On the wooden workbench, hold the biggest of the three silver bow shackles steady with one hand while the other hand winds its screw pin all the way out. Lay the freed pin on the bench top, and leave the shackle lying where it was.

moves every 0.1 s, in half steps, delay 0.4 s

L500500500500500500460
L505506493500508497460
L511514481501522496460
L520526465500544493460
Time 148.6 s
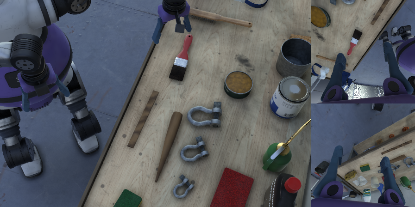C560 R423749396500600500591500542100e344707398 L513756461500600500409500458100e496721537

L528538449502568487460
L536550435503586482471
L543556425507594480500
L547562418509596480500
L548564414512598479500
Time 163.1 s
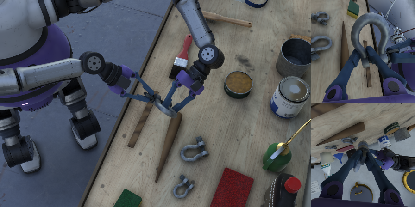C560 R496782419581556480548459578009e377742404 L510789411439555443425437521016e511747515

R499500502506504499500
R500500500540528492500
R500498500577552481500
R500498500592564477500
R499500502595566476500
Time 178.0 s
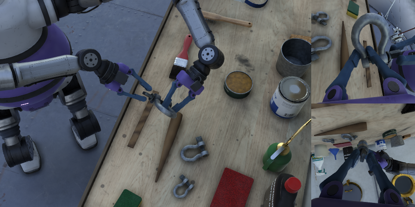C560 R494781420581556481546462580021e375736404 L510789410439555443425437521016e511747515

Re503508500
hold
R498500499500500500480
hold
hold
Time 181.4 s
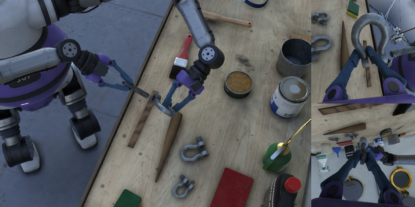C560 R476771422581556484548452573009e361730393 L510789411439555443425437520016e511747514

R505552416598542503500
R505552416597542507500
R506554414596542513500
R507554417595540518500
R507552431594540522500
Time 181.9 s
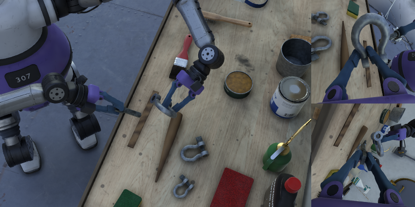C560 R473782402581559507559420489009e351754379 L510789411439555443425437520016e511747515

R508552447588538525500
R508548471567530520500
R509544491544520514500
R507538500521510508500
R506534502
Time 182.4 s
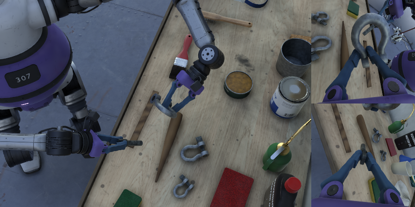C560 R475797381576557530550478416009e355773383 L510789410439555443425437520016e511747514

R500532500
R494528498
R488530496
R491534496
R494534498
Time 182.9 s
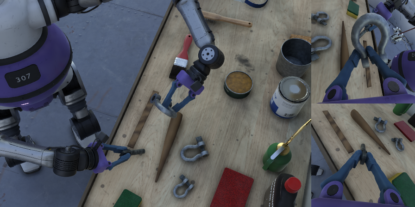C560 R477808380576555535542500409009e359778387 L510789411439555443425437520016e511747514

R496528499500500503515
R496518499
R500508500498500503500
R500498500
hold
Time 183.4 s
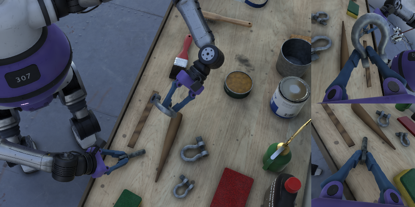C560 R475815379576555536542500409009e358783387 L510789411439555443425437520016e511747514

hold
hold
hold
R494486498 L502498501495500494500
R486472495 L504498501489498488500
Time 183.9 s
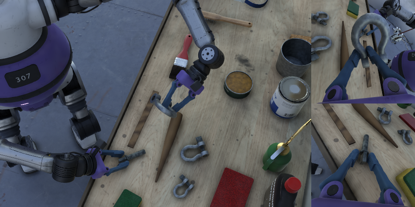C560 R475816379575556535542500409024e358783387 L510789410439555443425437520016e511747514

R477456491 L507496500484496481500
R469442485500500500522 L508498499480496473500
R459428481 L511500498474496464500
R453424479500498500540 L514500498468494458500
R457430482500498500540 L518498498466494451500
R464440485500500500540 L521498498465494446500
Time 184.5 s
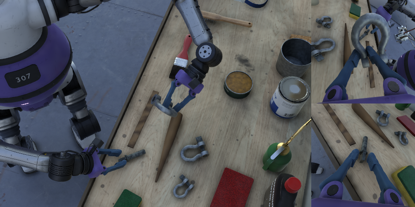C560 R471809378575556535542500409024e352779382 L511789410446556437418449524016e511749520

R474456489500500500535 L521500498475494438500
R483470493 L520500499490494434500
R491486496 L520500499503494433500
L520500499511494432500
L522502501515494433500e501474488
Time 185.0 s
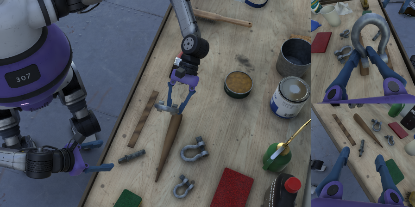C560 R460790373575556535542499409092e342771376 L516790409476553419404499527016e509756532

L522500501517494434500e503466478
L523496502526496438500
L522500503537500443500
L520500502541502448500
R500500500 L519498504544504451500
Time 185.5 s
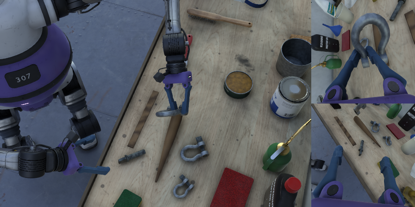C560 R459788372575556535542500409100e342770375 L521791409518561423422556526016e509752531

L519496504546504452500
L519494504547506455500
L519494504549508461500e481446430
L518492503553510466500e478452431
L517492504553512469500e477464435
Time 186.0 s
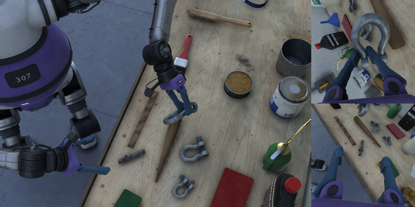C560 R459788372575556535542500409100e342770375 L527791410551567446458574552016e508734515

L518490503553512469500e478472438
L518494503553512474500
L515498503552510478500e480484442
L513502502550510481500e486500446
L513508502550510484500e494514452
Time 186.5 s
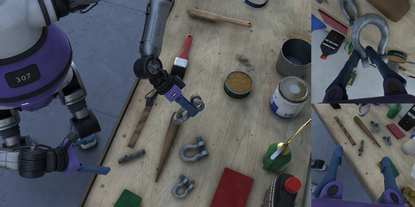C560 R459788372575556535542500409100e342770375 L533790410571565473488549586016e502722497

L513508502546510486500e497518459
L512506501541510487500e500522466
L509504501534508487500e496516471
L506504502527506490500e491506474
L504500501519506491500
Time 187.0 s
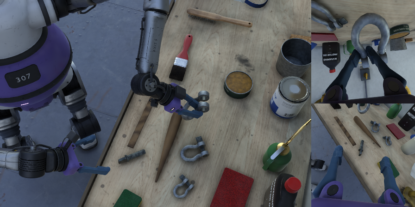C560 R459788372575556535542500409100e342770375 L537791411582558496503502600016e499722483

L504500501513504495500e501508491
L502500501508502496500
L499498502
hold
L497496500502500501500
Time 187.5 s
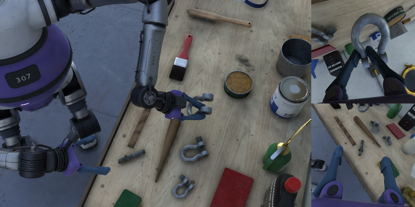C560 R459788372575556535542500409100e342770375 L539793411587549504509476597016e498725477

hold
hold
L500508500502500501500
L500520500502498504500
L499536502
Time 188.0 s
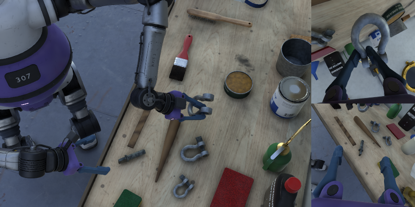C560 R459788372575556535542500409100e342770375 L540793411587548505509474596016e499726477

L499544502
L500542500
L503534500499500504500
L508524503497500515500
L514514505494500523500
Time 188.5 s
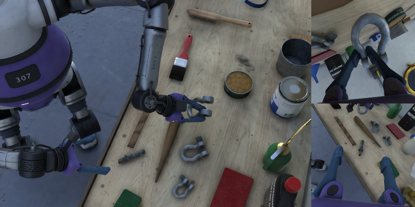C560 R459788372575556535542500409100e342770375 L540799411586550506509473596016e499729474

L515512503492498526500
L515514503492498526500
L513516502493498524500
L512516504493500524500
L510516502492500526500
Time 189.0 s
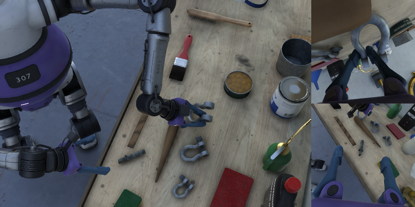C560 R459788372575556535542500409100e342770375 L542807412579561505511478597016e502732478

L509516504492498526500
L508516503493498524500
L508516503494498523500e505506511
L506514502495498521500e503502507
L503510502495500518500e502500504
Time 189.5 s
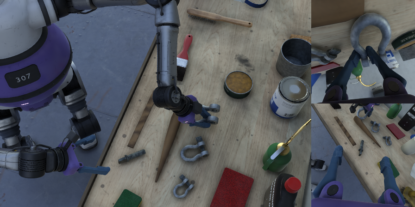C560 R459788372575556535542500409100e342770375 L546812412562579500514489598016e506735485

L502508501495500514500e500498503
L502510501496498512515e499500502
hold
L500500500499500502500
hold
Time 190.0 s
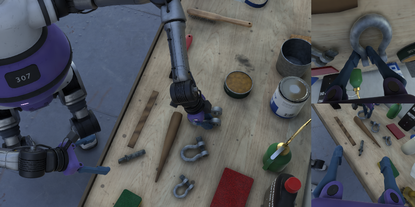C560 R459788372575556535542500409100e342770375 L548817413544590496514498599016e507736488

hold
hold
hold
hold
L502502501
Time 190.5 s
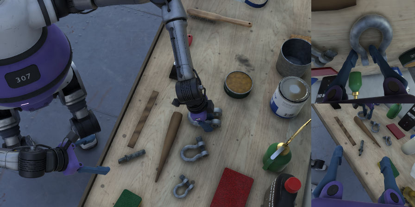C560 R459788372575556535542500409100e342770375 L548817413540591494514500599031e507737488

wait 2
L500502500
hold
L500498500
L497486500
L492468501
L487444501
L483426503500500500520
L479412502
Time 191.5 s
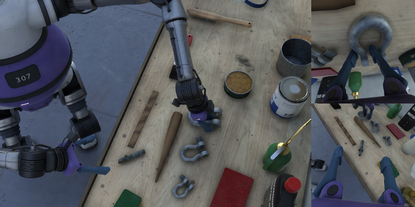C560 R459788372575556535542500409100e342770375 L548817413540591494514500599031e507736488

L476404503502500501540
L478410504502500501540
L480424503500500500540
L487446501
L493464500
